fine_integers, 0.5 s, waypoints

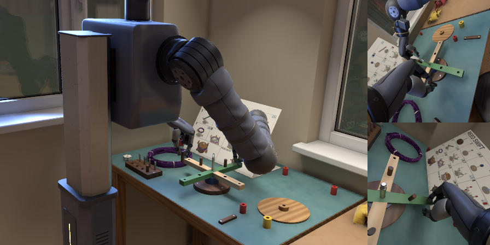R 523 13 84, 0 0 -100, 44 90 0, 9, tips 15 30 124, 15 64 126, 6 43 75, -10 40 66, -21 39 59. L 320 101 136, 0 0 -100, -77 64 0, 1, tips 15 -35 124, 16 -57 126, 6 -45 63, -10 -42 56, -22 -41 51. Base. Camera -588 -953 658, 63 73 -28, 76 -64 4
52296,1268,8421,7095,30575,-43,921,1510,2961,12449,1500,6424,12551,637,4340,7467,-975,4011,6580,-2129,3901,5933,32004,10054,13633,13293,-28461,-55,102,1508,-3474,12421,1635,-5654,12573,633,-4497,6304,-1009,-4193,5623,-2177,-4148,5114,0,0,0

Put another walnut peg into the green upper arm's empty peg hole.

52296,1239,8404,7180,30567,-51,1035,1526,2977,12486,1462,6424,12545,639,4349,7476,-994,4033,6559,-2094,3900,5884,34087,3078,11744,13165,-28516,-52,0,1602,-4395,12132,1810,-4717,12218,630,-4500,6298,-965,-4077,5745,-2109,-4065,5178,-4,0,0
